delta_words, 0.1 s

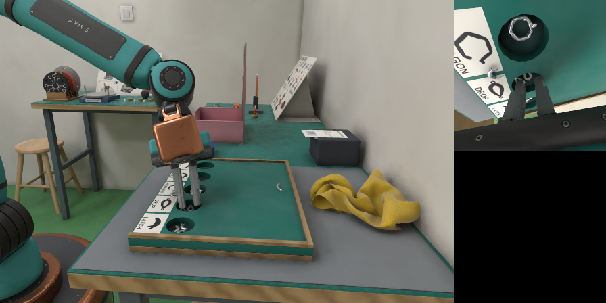R -68 270 515, 17 87 -46, 99 -14 10, 16. Camera 303, 0 32 95, 100 -1 0

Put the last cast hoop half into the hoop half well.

R up 9
